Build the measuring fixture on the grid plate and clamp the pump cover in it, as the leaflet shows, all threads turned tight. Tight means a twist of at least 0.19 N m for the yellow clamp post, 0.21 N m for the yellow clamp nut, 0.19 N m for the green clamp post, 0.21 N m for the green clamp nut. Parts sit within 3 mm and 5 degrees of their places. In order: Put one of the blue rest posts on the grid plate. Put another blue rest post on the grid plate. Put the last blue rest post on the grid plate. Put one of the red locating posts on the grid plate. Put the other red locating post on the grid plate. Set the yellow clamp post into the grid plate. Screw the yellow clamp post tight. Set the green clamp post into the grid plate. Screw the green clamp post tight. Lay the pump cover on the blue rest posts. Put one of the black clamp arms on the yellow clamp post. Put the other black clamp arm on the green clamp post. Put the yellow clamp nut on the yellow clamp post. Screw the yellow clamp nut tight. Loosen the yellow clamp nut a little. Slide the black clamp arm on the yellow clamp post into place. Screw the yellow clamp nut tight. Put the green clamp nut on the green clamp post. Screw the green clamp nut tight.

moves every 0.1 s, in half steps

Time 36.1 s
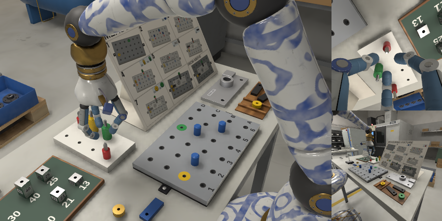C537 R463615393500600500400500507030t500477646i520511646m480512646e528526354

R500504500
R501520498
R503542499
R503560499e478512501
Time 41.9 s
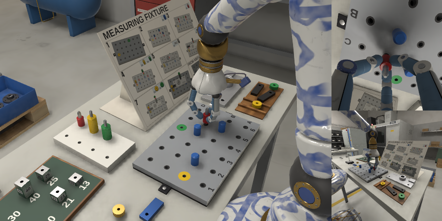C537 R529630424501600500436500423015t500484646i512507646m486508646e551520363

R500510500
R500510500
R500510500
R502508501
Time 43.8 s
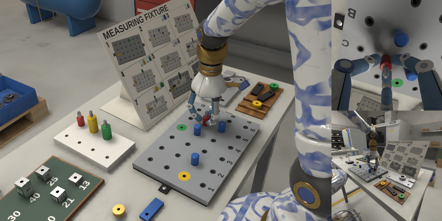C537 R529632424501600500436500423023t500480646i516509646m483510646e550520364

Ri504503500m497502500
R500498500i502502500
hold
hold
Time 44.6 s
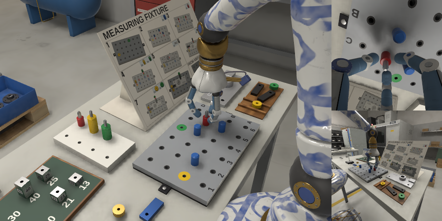C537 R529627424501600500436500423030t500477646i520512646m480512647e552519361

R478404490499508502500
R450414473500514500500
R421438460500520500500
R398468454498526499500
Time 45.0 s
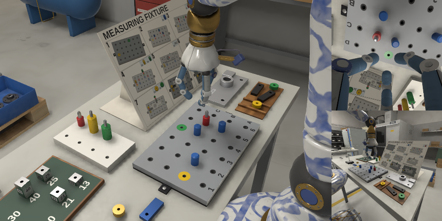C537 R520609419500600501429500430031t500477646i520512646m480512647e556517353

R387490458498530499500
R379502475500532500500
R378502491499534502500
R378502506499536502500
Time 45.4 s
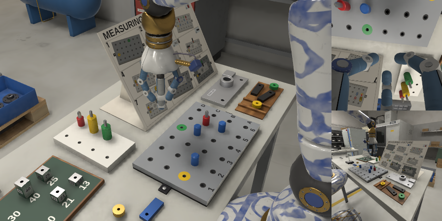C537 R495608413501600500414501449031t500477646i520512646m480512647e546520357

R379502517499538502500
R378502525499536502500
R380504530501534503500
R379504532502534501500
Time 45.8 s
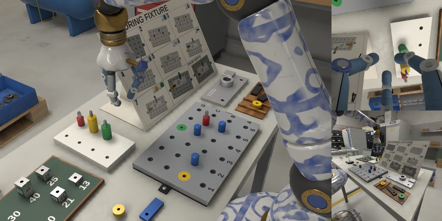C537 R469608418501600500404501473031t500477646i520512646m480512647e528530366

R382506531502530501500
R385514530501526503500
R400522527501522503500
R431532519501514503500
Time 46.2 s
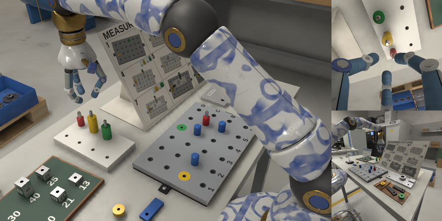C537 R445610424501600500400501493031t500477646i520512646m480512647e509550375

R464534512501508503500
R487520506
hold
R499500502
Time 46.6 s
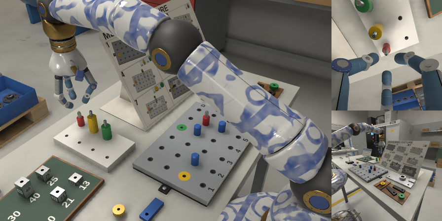C537 R440615425500600500400500497031t500477646i520512646m480512647e505557377

hold
hold
R501520503
R501544503
R501562503
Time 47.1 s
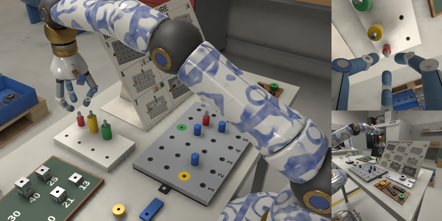C537 R441619426500600500400500496031t500477646i520512646m480512647e505557377

R501566503
R501554503
R500536500
R501518498
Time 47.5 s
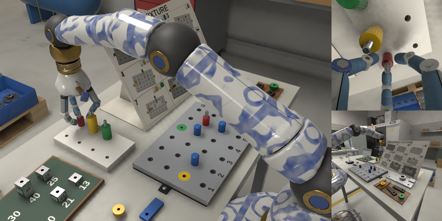C537 R440630426500600500400500496031t500477646i520512646m480512647e504558378

hold
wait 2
Rt500502500i498499500m502499500
Rt500505500i496498500m504498500
hold
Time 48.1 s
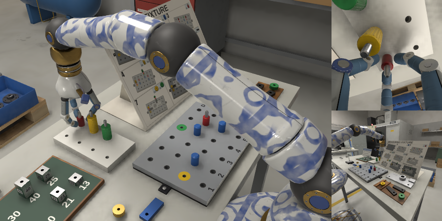C537 R441631426500600500400500496027t500479646i518511646m481511647e504558378

Rt500505500i496497500m504498500
Rt500504500i496497500m504497500
Rt500504500i496497500m504497500
Rt500505500i496497500m504497500
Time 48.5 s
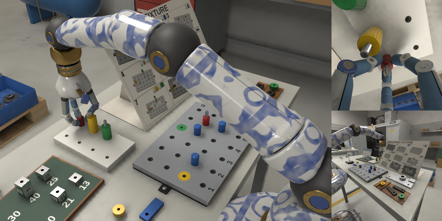C537 R441631426500600500400500496018t500484647i515508647m485508647e504558378

Rt500503499i496498498m504498498
Rt500507496i490494494m510495494
Rt500512493i484491490m516491490
Ri484491490m516491490
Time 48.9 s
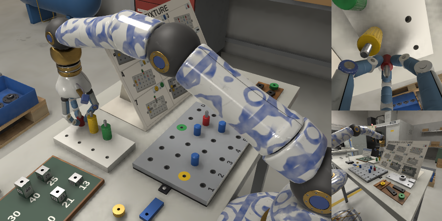C537 R440631426500600500400500496015t500485646i513508646m487507646e504558378

Ri485491491
hold
hold
R500490500
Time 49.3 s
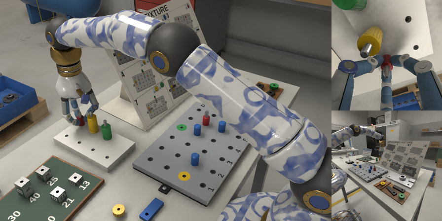C537 R441631426500600500400500496014t500485646i513508646m487507646e504558378

R500476500
R502450501
R507428498
R523408489
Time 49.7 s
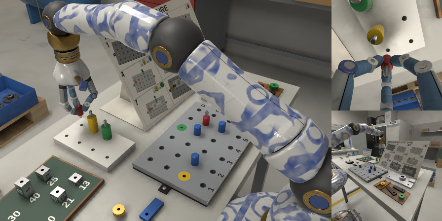C537 R442620426500600501400500496014t500485646i513508646m487507646e506556377

R544402478
R573422465
R596450454
R609476448
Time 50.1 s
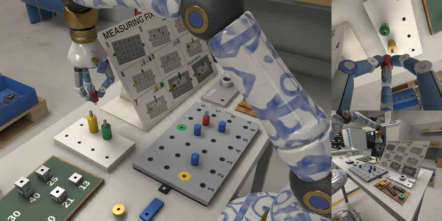C537 R455606419499600501400499496014t500485646i513508646m487507646e518537369

R614490446
R616496447
R616498447
R614500446
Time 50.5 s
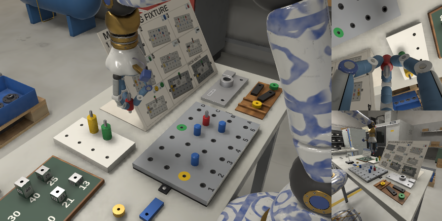C537 R482605406499600501400499496014t500485646i513508646m487507646e539522357

R612504445i486490491m516493491
R609518446
R601540452
R577570464
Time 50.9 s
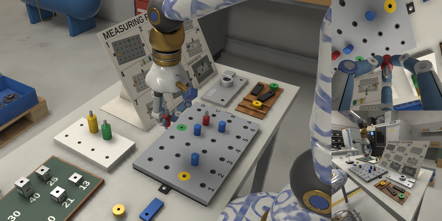C537 R504612395499600501400499496014t500485646i513507646m487508646e557516346

R549590477
R523580489
R510558495
R505530498
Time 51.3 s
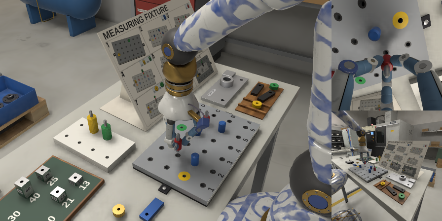C537 R508627393500600500400500496014t500485646i513507646m487508646e555516348

R500510500
hold
hold
hold
R500500500
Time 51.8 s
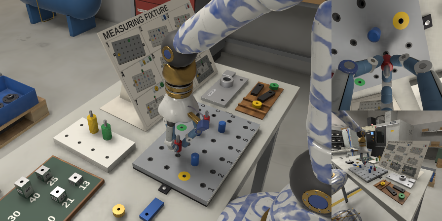C537 R508627393500600500400500496014t500485646i513507646m487508646e554516348

R501504503
R501508503
R499508502
R500508500
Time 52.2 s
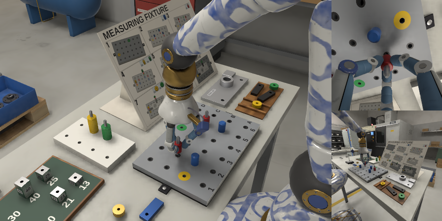C537 R508629394500600500400500496014t500485646i513507646m487508646e553516349

R500510500
R500510500
R500508500
R500508500
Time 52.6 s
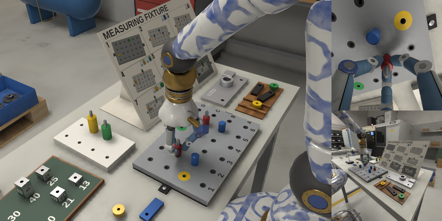C537 R508631394500600500400500496014t500485646i513507646m487508646e552517350

R500508500
R500510500
R500508500
R500504500
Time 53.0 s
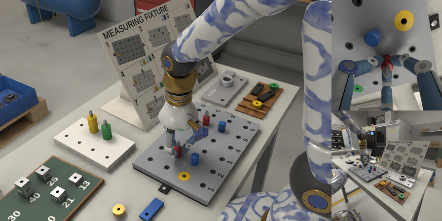C537 R508633394500600500400500496014t500485646i513507646m487508646e551517351

hold
R500502500
hold
Rt500509496i489493494m511494494
Rt500503498i496497498m504498498
Rt500499500i501500500m499500500
Rt500499500i501501500m499501500
Rt500498500i501501500m499501500
Rt500498500i502501500m498501500
Rt500494500i505503500m495503500
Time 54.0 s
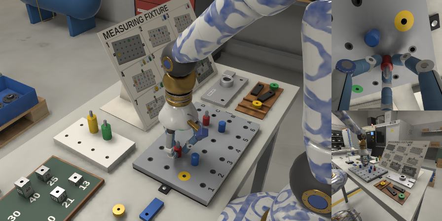C537 R508633394500600500400500496020t500482646i516509646m484509646e551517351

Rt500492500i507504500m493504500
hold
hold
hold
R500498500
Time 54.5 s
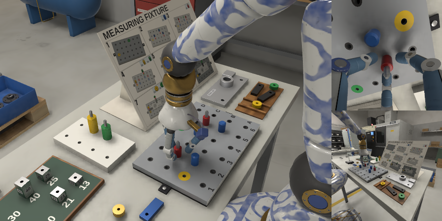C537 R508633394500600500400500496035t500475646i522513646m478513646e551517351

R500494500
R500478500
R498458499
R490432503
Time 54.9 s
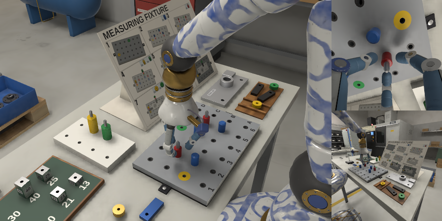C537 R508630394500600500400500496035t500474646i522513646m478513646e554516349

R477418511
R449424524
R423442536
R403464543
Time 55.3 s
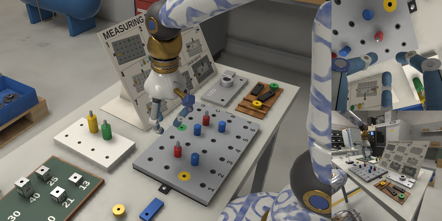C537 R501614397500600501400500496035t500474646i522513646m478513646e552517349

R396482545
R394494546e412534542
R394502546e411542540
R394504546
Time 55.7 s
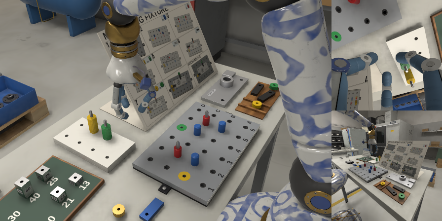C537 R477610408501600500400501496035t500474646i522513646m478513646e534524358

R395508547
R401512544
R411516540
R436520528
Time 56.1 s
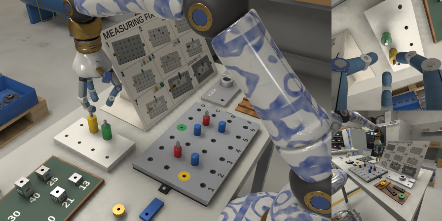C537 R456612417501600500400501496035t500474646i522513646m478513646e518537368

R462524516
R485516507
R495506502
hold
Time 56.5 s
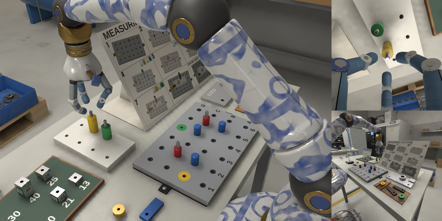C537 R451615419501600500400501496035t500474646i522513646m478513646e514542370

R500500500
R500502500
R501514498
R501530496
R501542498
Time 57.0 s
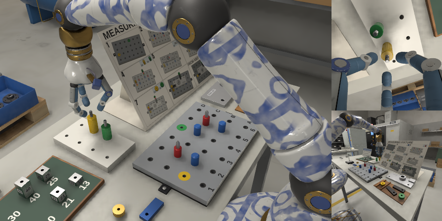C537 R451618419500600500400500496035t500474646i522513646m478513646e514542370

R501544498
R501536498
R500524500
R500512500
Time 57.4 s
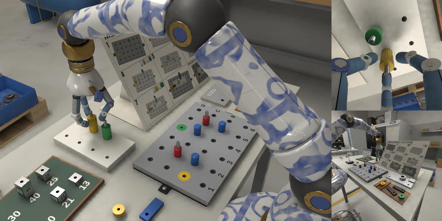C537 R451626418500600500400500496035t500474646i522513646m478513646e513543370

hold
hold
hold
Rt500504500i496498500m504498500
hold
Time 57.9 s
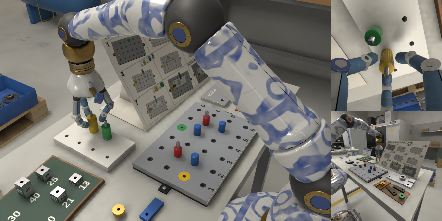C537 R451626418500600500400500496034t500475646i522512646m478512646e512543370

Ri496498500m504498500
Rt500504500i496498500m504498500
Ri496498500m504498500
Rt500504500i496498500m504498500
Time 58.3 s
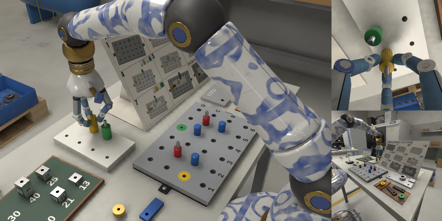C537 R451626418500600500400500496023t500481646i517510647m483510647e512543370

Rt500504500i496497500m500499500
Rt500502499i496498498m504497498
Rt500507496i490494494m511494494
Rt500511494i485491490m517491490
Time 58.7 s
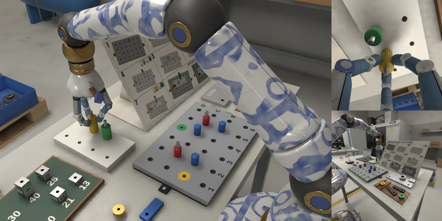C537 R451626418500600500400500496020t500482646i515509646m484509646e512543370

Rt500512494i485491491
Rt500511495m516492492
hold
hold
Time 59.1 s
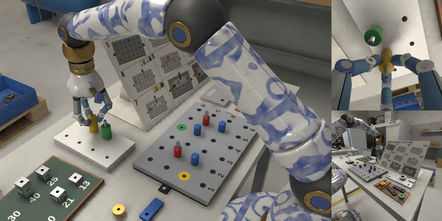C537 R451626418500600500400500496019t500482646i514509646m484509646e512543370

R500490500
R500476500
R503454499
R508436495
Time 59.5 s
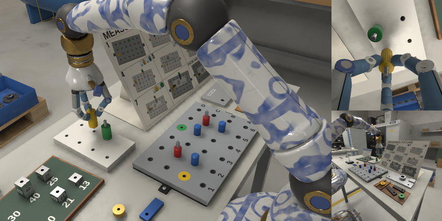C537 R451619418500600500400500496019t500482646i515509646m484508646e513542370

R525418484500494500500
R543414469500488500500
R569432453498486499500
R586458440498484499500
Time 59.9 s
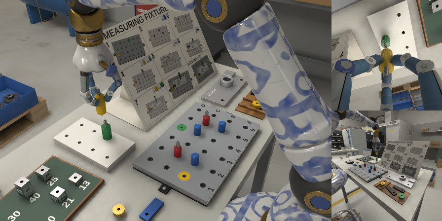C537 R462604411500600500401500488019t500482646i515509646m484508646e524531364

R597480433498482499500
R600492432499480497500
R600498432499478497500
R600500432499478497500
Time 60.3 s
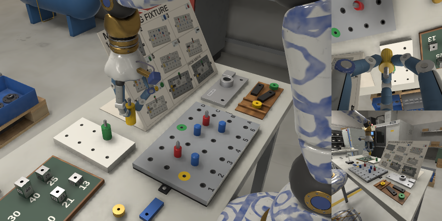C537 R483603396499600500404500473019t500482646i515509646m484508646e543519352

R600498430498478499500
R600502432498478499500
R596516435499480497500
R590536440499482497500
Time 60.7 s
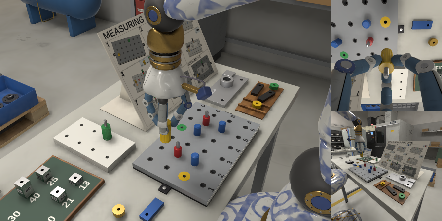C537 R501605384499600500408499461019t500482646i515509646m484508646e564515341

R569562453499484497500i487491493
R543580469499486497500
R521574484
R510554495500496500500
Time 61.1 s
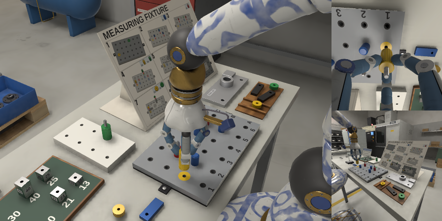C537 R511621376500600500412500452019t500482646i515508646m485509646e568515338

R503526499500498500500
R500508500
hold
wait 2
R502502501
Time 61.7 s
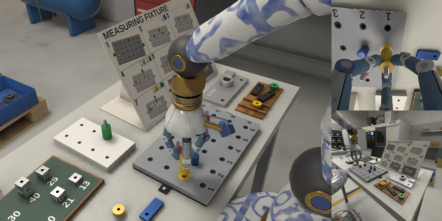C537 R512623376500600500413500451019t500482646i515508646m485509646e566515339

R501504503
R501506503
R500506500
R501506498
